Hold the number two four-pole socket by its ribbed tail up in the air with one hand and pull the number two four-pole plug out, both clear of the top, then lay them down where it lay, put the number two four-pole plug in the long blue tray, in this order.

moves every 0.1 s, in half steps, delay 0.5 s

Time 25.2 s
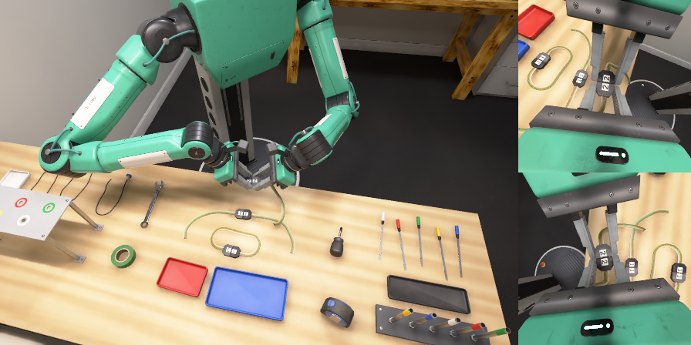C553 R483677369552585500500500400031e363645372 L487678370428569499498500600032e563677448

L517498501501488497500e504506509
L517498503501496497500e502502503
L518498502501510497500
L517498501501502497500
L517498501501490497500
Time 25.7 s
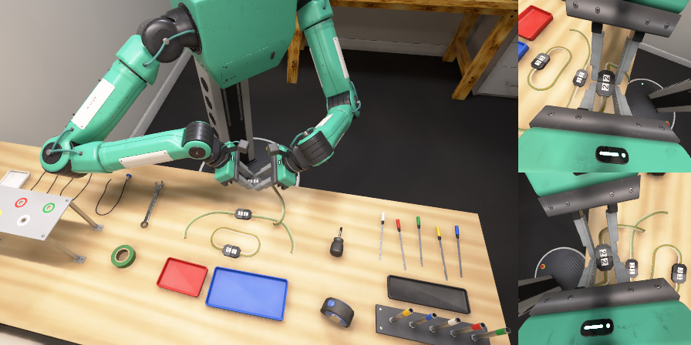C553 R483677369553585499499500400031e363646373 L488678370428569500501500600032e564676448

L517498501499498498500
L518496502499510498500
R488498501 L517498501501502497500
L517498501501488497500
L518498502501498497500
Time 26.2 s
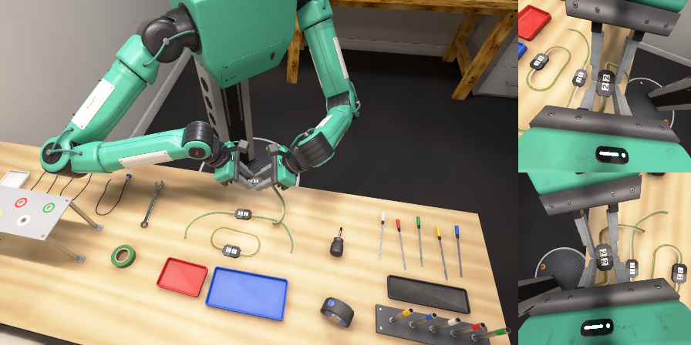C553 R483677369553585500500500400031e363645373 L488678370428569500500500600032e564677448

L518498502501512497500
L517498501501502497500
L517498501501488497500
L518498502499496498500
L518498502499510498500
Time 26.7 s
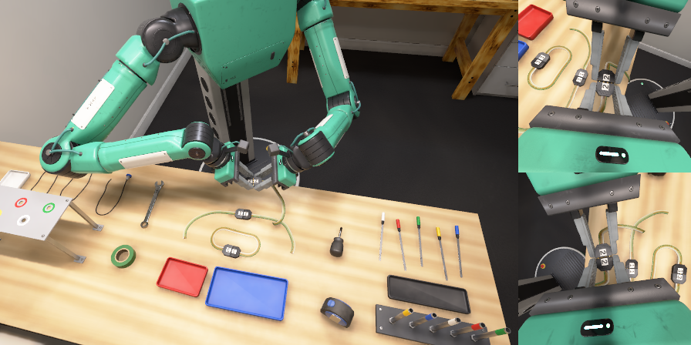C553 R483677369553585500500500400031e363645372 L488678370428569498498500600032e564677449

L517498501501502497500
L517498501501490497500
L518498502501498497500
L518498502501510497500
L517498501501502497500e502498499
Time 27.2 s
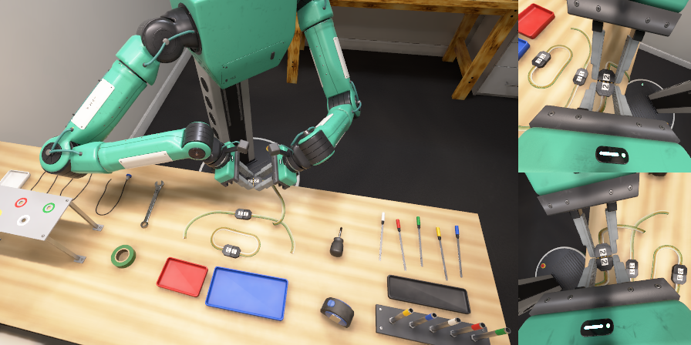C553 R483677369553585500500500400031e363645372 L488678370428569499498500600032e565677449

L517498501501488497500
L518498502501496497500
L518498502499510498500
L519498500501502497500
L517498501501490497500
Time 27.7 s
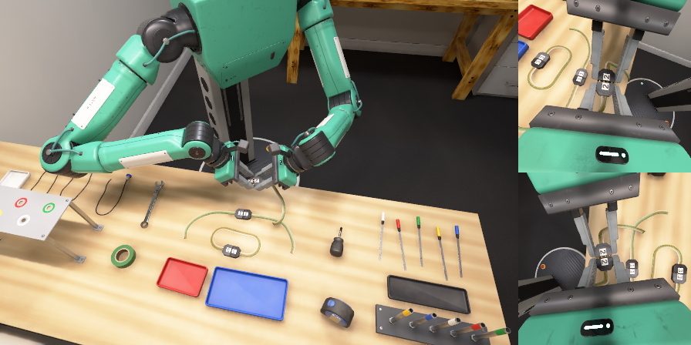C553 R483677369553585500499500400031e363646373 L489678370428569501501500600032e565676448

L518498502501498497500
L518498502501512497500
L520498501501508497500
L518498502501496497500
L518498502
